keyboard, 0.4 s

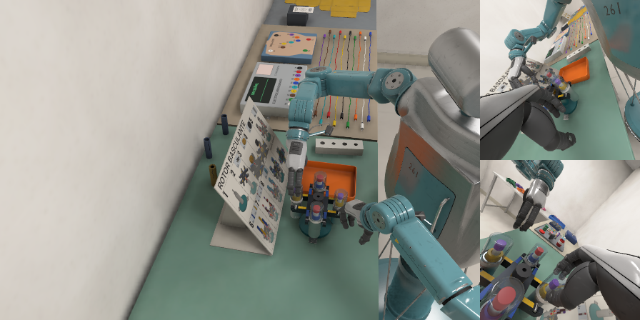R 116 862 799, -2 96 -26, -30 -26 -92, 31, tips 15 23 124, 24 69 126, 7 69 125. L 253 868 642, 0 100 0, 40 0 -92, 43, tips 15 -18 125, 24 -75 125, 6 -76 125. Base. Camera 1020, -4 68 73, 100 6 0

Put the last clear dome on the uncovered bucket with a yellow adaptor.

R> f2 x15
